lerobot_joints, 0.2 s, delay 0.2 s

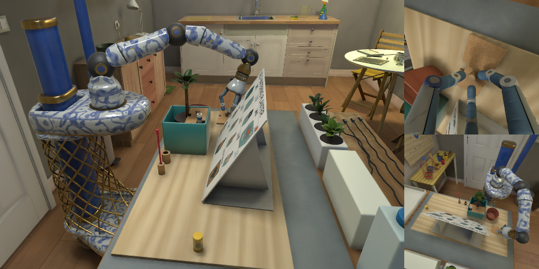R joints -23 66 -25 51 17 88 17, 585 100 51, -34 -16 -93, 92 -25 -30, 27, tips 0 -21 146, 19 11 146, -19 11 146. Torso joints 534. Base. Camera 623 -1108 583, -11 87 -48, 99 12 -2
{"j1.pos": -23.3, "j2.pos": 66.2, "j3.pos": -25.3, "j4.pos": 51.0, "j5.pos": 16.6, "j6.pos": 87.7, "j7.pos": 16.9, "grip.pos": 19, "thumb_x.pos": 0.0, "thumb_y.pos": -21.1, "thumb_z.pos": 146.3, "index_x.pos": 19.2, "index_y.pos": 10.9, "index_z.pos": 146.5, "middle_x.pos": -18.7, "middle_y.pos": 10.7, "middle_z.pos": 146.4, "t1.pos": 533.6, "forward.pos": 0.0, "left.pos": 0.0, "turn_left.pos": 0.0}

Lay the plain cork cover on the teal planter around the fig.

{"j1.pos": -23.5, "j2.pos": 66.7, "j3.pos": -25.1, "j4.pos": 52.1, "j5.pos": 16.5, "j6.pos": 86.1, "j7.pos": 16.8, "grip.pos": 17, "thumb_x.pos": 0.0, "thumb_y.pos": -19.1, "thumb_z.pos": 146.3, "index_x.pos": 17.2, "index_y.pos": 9.9, "index_z.pos": 146.5, "middle_x.pos": -16.7, "middle_y.pos": 9.7, "middle_z.pos": 146.4, "t1.pos": 533.6, "forward.pos": 0.0, "left.pos": 0.0, "turn_left.pos": 0.0}
